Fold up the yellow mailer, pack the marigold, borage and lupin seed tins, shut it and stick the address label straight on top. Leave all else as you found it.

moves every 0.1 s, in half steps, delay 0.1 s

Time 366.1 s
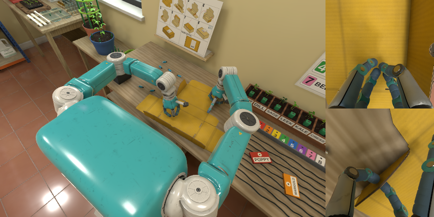C552 R575678403500600500417500556001t500491612i597500608m500506612r404500609e571625330 L514675377522597490518486403000t500507624i515500628m500493623r483500626e441629420

R498498498t500503496i498500502m500494494r502500502 L500528498r505500498
Rt500505494i495500504m500491491r505500504 L500526500i498500499r505500498
Ri494500505m500491492 L500522500i498500499
Ri495500504r505500504 L500518500r502500500
R500496498t500505497i495500504m500491494r505500504 L500518500i498500499
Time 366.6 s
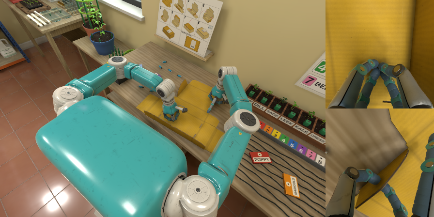C552 R575678403500600500417500556000t500492610i593500612m500505611r408500612e571625330 L514682375522597490518486403000t500507624i512500627m500493623r491500623e441633419

R500494498502500498500i495500504r505500504
R498486496504502496500i494500504r506500504 L500518500
R496476494508504494500i495500504r506500504 Lr500500501
R494468490510506492500r506500503
R493462486514508491500i496500502r506500503
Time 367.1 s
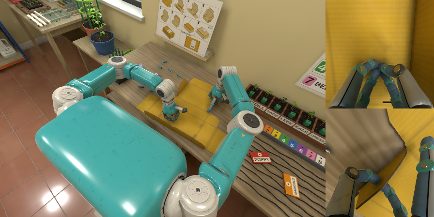C552 R574675402503600504418500557000t500492611i585500617m500505611r415500617e574624328 L514683375523597490518486403000t500507624i513500627m500493623r492500623e441633419

R489456483516510491500i498500501m500491493r506500503
R485452477519510489500r506500503
R481448473523512489500i497500501e538476456
R478448467525512489500
R476450463525510487500
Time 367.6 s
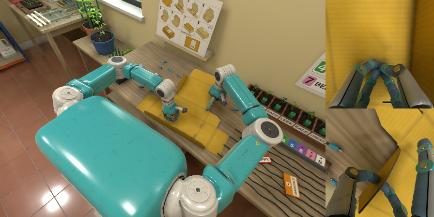C552 R571664397513597520423497564000t500492611i582500619m500505612r423500621e584620317 L514683375523597490518486403000t500507624i513500627m500493623r492500623e441633419

R472454459525506487500i496500502
R470460457523504487500
R468466454523502485500
R466472452523502485500
R464478448521500485500
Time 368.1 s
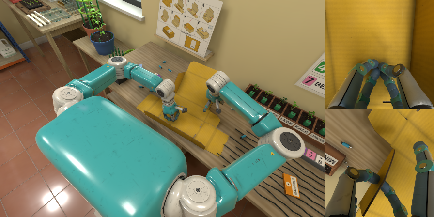C552 R563653385528586543426491567000t500492611i576500622m500505612r424500622e592616304 L514683375523597490518486403000t500507624i513500627m500493623r492500623e441634419

R464484448521500485500
R464492448521500487500
R466498450521500487500
R468502452519500487500
R470506457517500487500
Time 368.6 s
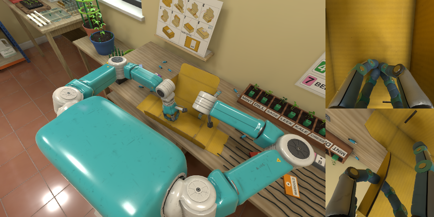C552 R554651371539571559425487565000t500492611i576500622m500505612r424500622e594617301 L514683375523597490518486403000t500507624i513500627m500493623r492500623e441634419

R472508463515500489500e493544514
R483506473508500492500e494586510
R496502490500502500500
R508496508490502508500e502498498
R519490529475500515500e508462494
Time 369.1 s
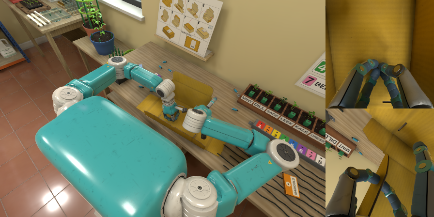C552 R550652364543563565424487564000t500492611i576500622m500505612r424500622e593629303 L514683375523597490518486403000t500507624i513500627m500493623r492500623e441633419

R530488541467500522500e502466498
R532490546463500526500e498480508
R532494546463500526500e495486514
R532500546463500526500
R534504546463500526500
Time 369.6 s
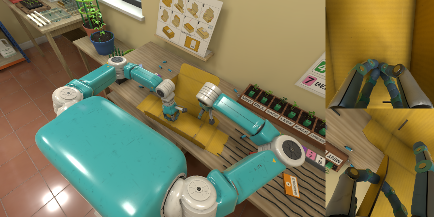C552 R556650374529586542426492567000t500492611i576500622m500505611r424500622e593621304 L514683375523597490518486403000t500507624i513500627m500493623r492500623e441633419

R534510546463500526500
R532514544465502524500
R530518539467502522500
R524520533471500519500t500507495i499500500m500491494e468488543
R519516523477500513500e472484535
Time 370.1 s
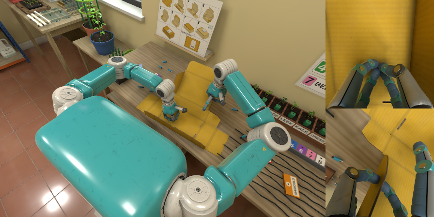C552 R564654387504600507428498569000t500492611i576500622m500505611r424500622e584619318 L514683375523597490518486403000t500507624i513500627m500493623r492500623e441633419

R513510515486500507500e481488521
hold
hold
hold
R502500498t500504497m500494496
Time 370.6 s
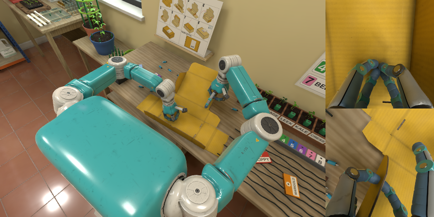C552 R566655390499600498427500569000t500492611i575500622m500505611r424500622e581617321 L514683375523597490518486403000t500507624i513500627m500493623r492500623e441633419

R504492498t500501499m500499499
R506472498t500499500m500501500
R510454494502496502500t500497500m500502500e504466492
R525454475499478512500t500496500m500503500e517466477
R544470454499458524500t500494499i504500498m500508499r496500498e532490457
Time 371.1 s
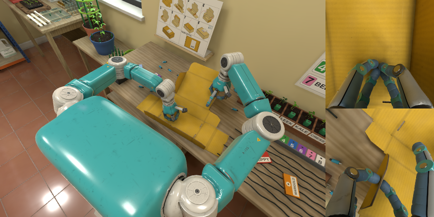C552 R568649388498600499425499566003t500490612i575500622m500507612r424500622e583612318 L514683375523597490518486403000t500507624i513500627m500493623r492500623e441633419

R563488435502438536500t500486500i511500494m500515499r489500494e545498436
R574502423508426542500t500481501i512500494m500522500r488500493e545510430
R578506418514422547500t500483503i514500491m500520503r489500493e539514430
R574506419520424547500t500490502i512500492r490500493e531506443
R559508437518440537500i509500493e518506459
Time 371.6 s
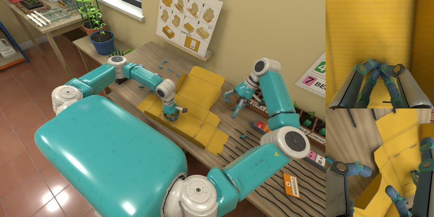C552 R583647371468594494406469517041t500471613i587500616m500526612r414500616e592613304 L514683375523597491518486403000t500507624i512500627m500493623r492500623e441633419

R542502458515460527500m500503500r494500496e509502480
R519500479507478512500i502500498r496500497
R506500494r497500498 Li499500500
R500498502500500500500i502500498
hold
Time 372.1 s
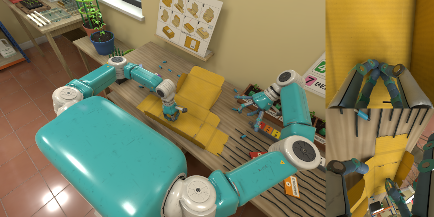C552 R592648361451587490415450483052t500467614i593500611m500533613r404500609e595614299 L514683375523597490518486403000t500507624i512500627m500494623r492500623e441633419

R500500500t500488506i501500499m500497503r497500497
Rt500482508i501500499m500505503r498500497
Rt500482507i501500499m500506503
Rt500482504m500508503
Rt500482502m500507503
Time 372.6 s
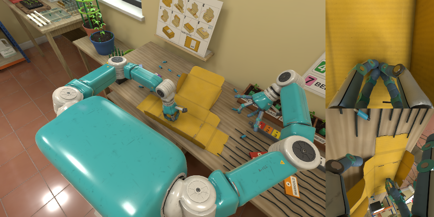C552 R592648361451587490415450483070t500452621i592500613m500535616r403500607e595614299 L514683375523597490518486403000t500507624i512500627m500494623r492500623e441633419

Rt500485501m500506503
Rm500506503
Rm500506503
Rt500498500m500506502
Rm500506502
Rm500506502
Rm500504501
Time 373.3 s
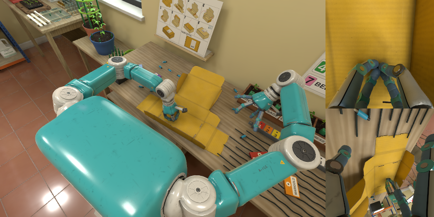C552 R592648361451587490415450483107t500431623i591500613m500552623r405500609e595614299 L514683375523597490518486403000t500507624i512500627m500494623r492500623e441633419

Rt500501500
hold
hold
R502498502
R502500502
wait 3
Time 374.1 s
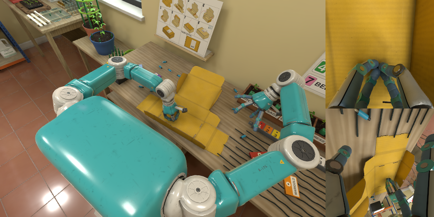C552 R592648361451587490415450483107t500432623i591500613m500553623r405500609e595614299 L514683375523597490518486403000t500507624i512500627m500494623r492500623e441633419

R500512508
R497528518500500502500i502500498
R495548530
R494564540500498504500
R490570544i503500497
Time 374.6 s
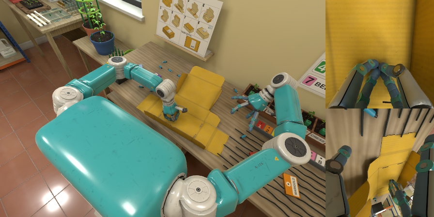C552 R591658367449586490416448483107t500432623i590500614m500553623r405500609e592619306 L514683375523597491518486403000t500507624i512500627m500494623r492500623e441633419

R484568545498500504500
R474552545
R460534542500500502500
R448518538
R443508527500500502500
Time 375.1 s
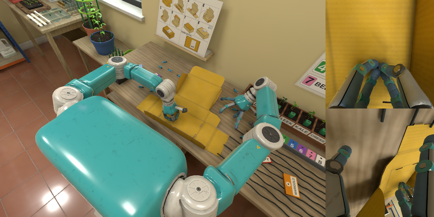C552 R583670378447584489417446483107t500432623i590500614m500553623r405500609e585625316 L514683375523597490518486403000t500507624i512500627m500494623r492500623e441633419

R444502507500502502500e513502487
R447498487500502504500e526504465
R454494464498502506500r496500497
R456494450498504508500r495500496
R458494446498504508500
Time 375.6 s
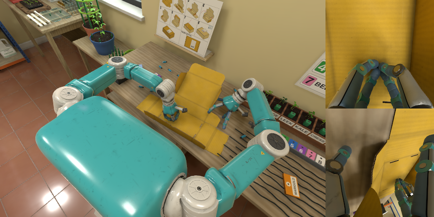C552 R568671374444582489419443486107t500432623i590500614m500553623r401500606e591628307 L514683375523597490518486403000t500507624i512500627m500494623r492500623e441634419

R456492446496506508500r497500497
R458490452494512508500r499500499
R458486458494518508500r501500501e520498449
R458486466492524510500r504500503e516496451
R457488470492528510500t500499500r505500504e514498453
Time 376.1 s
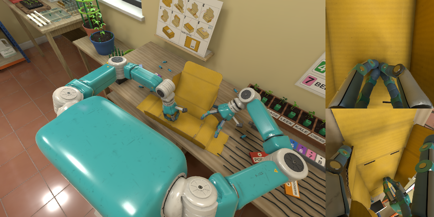C552 R557668362438578493422438498108t500431623i590500614m500553623r400500604e596629295 L514683375523597490518486403000t500507624i512500627m500494623r492500623e441634419

R459490480496534508500t500497499r505500504e514498451
R461494488498538506500t500495499
R460494494498542508500t500496499r499500499
R462496496498542508500r496500497
R464498500500540506500t500504501
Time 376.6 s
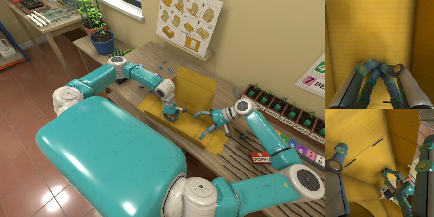C552 R546666358433573513432433528113t500426622i590500614m500553623r404500608e600628282 L514683375523597490518486403000t500507624i512500627m500494623r492500623e441634419

R466500502502540502500t500506501r496500496
R472504503504536500500r498500498
R476506501506528500500r501500501
R488508497508512498500r502500502
R498510494510500494500r505500505e501496486
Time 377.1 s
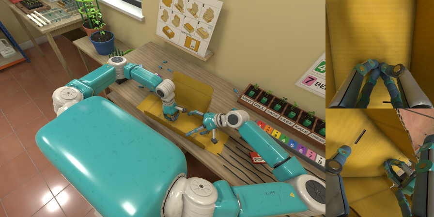C552 R539667359440571537445430545107t500432623i590500614m500553623r399500604e601627273 L514683375523597490518486403000t500507624i512500627m500494623r492500623e441634419

R502512494510494494500r505500505
R504508496506494496500r505500505
R502506498r505500504
R500502500500498498500r504500503
Rr504500503
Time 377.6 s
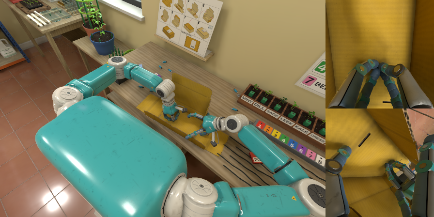C552 R539669358441571540442429540107t500432623i590500614m500553623r401500606e601627271 L514683375523597490518486403000t500507624i512500627m500494623r492500623e441633419

Rr504500503
R500500500r501500501
Rr499500499
R502502502r497500497
R504502504r496500496
R506504506
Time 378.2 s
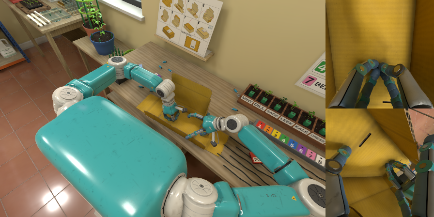C552 R540669358441571540441429540107t500432623i590500614m500553623r403500607e601627271 L514683375523597490518486403000t500507624i512500627m500494623r492500623e441633419

R506508508
R504512506r496500496
R502514504i506500495r496500496
R500514502i506500494r496500496
R500516502t500497500i506500494r496500496
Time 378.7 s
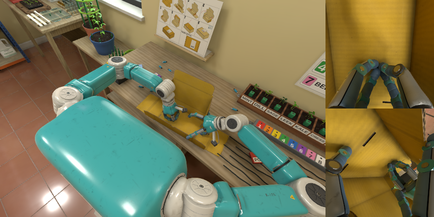C552 R541671359442571539441430540106t500433623i593500611m500553623r401500606e601628272 L514683375523597491518486403000t500507624i512500627m500494623r492500623e441633419

Rt500498501i506500494
Rt500499501i506500494r498500498
Rt500497500r501500501
hold
Rt500495498i501500498r504500504
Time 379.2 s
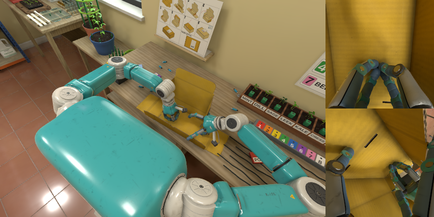C552 R541671359443573538440431541103t500436625i598500607m500553623r399500604e601627272 L514683375523597491518486403000t500507624i512500627m500494623r492500623e441634419

Rt500488495i493500507r505500504
Rt500483493
Rt500484494i494500505r505500504
Rt500486495i493500505r504500503
Rt500488496i491500506r502500502
R498514502t500490497i491500506r499500500
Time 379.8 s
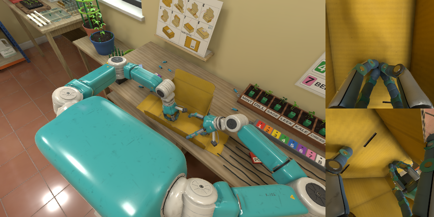C552 R541671359442572540441430541105t500434623i590500614m500553623r404500608e601628272 L514683375523597491518486403000t500507624i512500627m500494623r492500623e441634419

Rt500492498r498500499
hold
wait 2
Rt500496500i499500500r502500502
Ri500500499
Rt500497500i502500498
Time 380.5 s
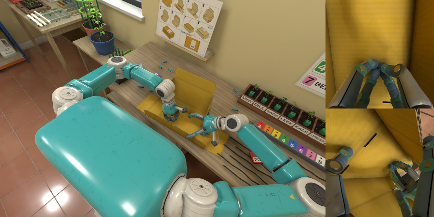C552 R541671359442572539441430541104t500435624i587500615m500553623r398500603e601628272 L514683375523597491518486403000t500507624i512500627m500494623r492500623e441634419

Rt500495499i500500499r502500502
Rt500493499
Rt500492498i499500501
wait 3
Rt500493497i498500502r501500501
Rt500488495i497500503
Rt500484493i496500503
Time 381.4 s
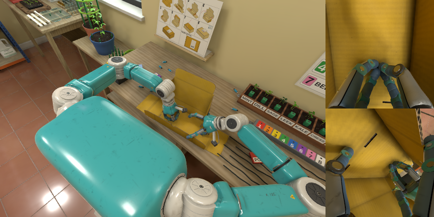C552 R541671359443572539441431541104t500435624i588500614m500553623r399500603e601628272 L514683375523597491518486403000t500507624i512500627m500494623r492500623e441634419

Rt500485494i494500504
Rt500488496i493500504
Rt500491498
hold
hold
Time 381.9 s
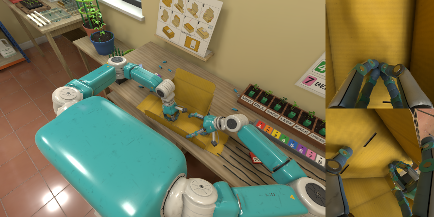C552 R541671359442571539441430541105t500434623i585500617m500553623r398500603e601628272 L514683375523597491518486403000t500507624i512500627m500494623r492500623e441633419

hold
L498504500
L498488500
L500460500
L500436500
L498442500
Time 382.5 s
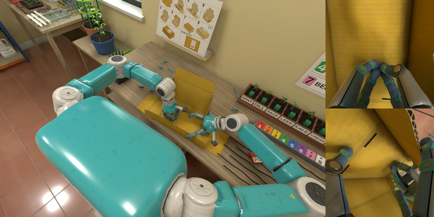C552 R541671359442572539441431541104t500435624i584500617m500553623r398500603e601628272 L514679375522597490518486403001t500507624i512500627m500493623r490500624e442631419

L500460500
L500478502
hold
Rt500497499i504500498
Rt500494499i506500496
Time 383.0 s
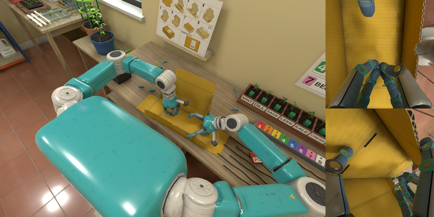C552 R541671359442572539441430541104t500435624i584500617m500553623r398500603e601628272 L513670375522597490518486403001t500507624i512500627m500493623r490500624e442626420

Rt500494499i507500494
Rt500495499i505500495
Rt500494499i500500499 L502500500
Rt500493499i497500502 L502502500
hold
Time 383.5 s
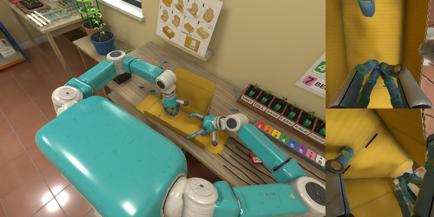C552 R541671359443572539441431541103t500436624i591500612m500553623r399500603e601627272 L514670375522597490518486403001t500507624i512500627m500493623r490500624e442626420

hold
hold
hold
Lt500511498i508500500m500492500r494500499
hold
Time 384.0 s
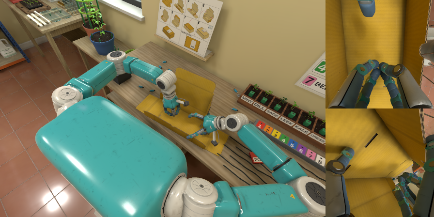C552 R541671359443572538440431541103t500436625i589500613m500553623r399500603e601627272 L514670375522597490518486403001t500507624i512500627m500493623r490500624e442626420

Lt500522505m500482506r495500499
Lt500529505i501500498m500482505
Lt500530503i498500497m500481504
Lt500531499i497500497m500481502
Lt500530495m500480501
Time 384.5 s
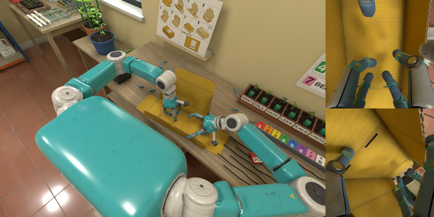C552 R541671359443572538440431541103t500436625i589500613m500553623r399500603e601627272 L514670375522597490518486403059t500543627i516500624m500470628r485500623e442626420

Lt500530492m500480500
Lt500529488m500480498
Lt500524488m500480497
Lt500517490m500481496
Lt500512492m500481494
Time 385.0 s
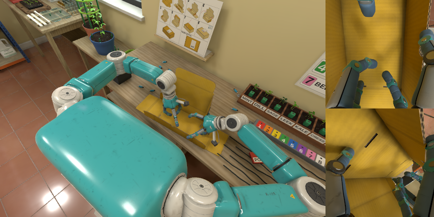C552 R541671359443572538440431541103t500436625i589500613m500553623r399500603e601627272 L514670375522597490518486403126t500587614i515500623m500441628r485500623e442626420

L500496500t500509494m500481493
L500488500t500507495m500482492
L498478502t500507494m500483491
L490466506500506496500t500504496m500488492
L480458507502514490500t500502498m500491494
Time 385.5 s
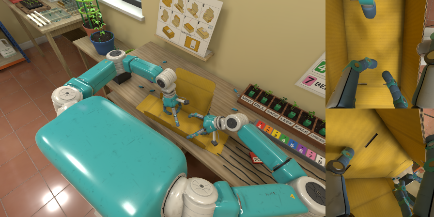C552 R541671359443572538440431541103t500436625i589500613m500553623r399500603e601627272 L513666376523597490516486402126t500601604i515500623m500413616r485500623e441624420

L467460514503520484500m500494495
L455468520505528480500m500494495
L449472524505530480500m500494495
Rt500490496i496500504 L449474526505532478500t500499500
Rt500484493i494500505 L450482534505534480500m500494495
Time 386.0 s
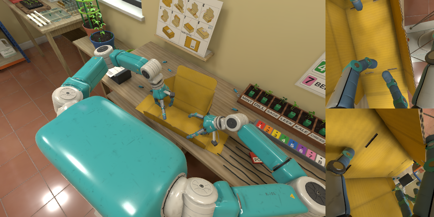C552 R541671359443572539441431541102t500437625i589500613m500553623r399500603e601628272 L503658380536593487492489401126t500601604i515500623m500410614r485500623e427623425

Rt500479491 L452492544503534482500t500500499m500494495
Ri491500507 L453502554501534482500t500504496m500494494
Rt500482493i490500507 L455508558501536482500m500494495
Rt500484494i490500506 L457512560501536482500m500494494
L459516554499532482500m500494494
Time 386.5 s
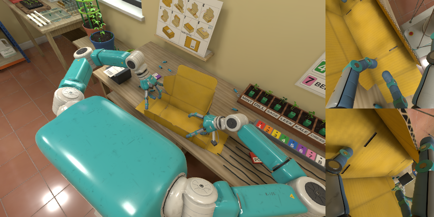C552 R541671360442571539442430541104t500435623i584500618m500553623r398500602e601628272 L490658393545586476459496409126t500600604i515500623m500406610r485500623e401627426

L464534544497524480500m500495495
L470552533493516478500m500495495
L485562517491506480500
L500566504491502484500
L517550489493500488500
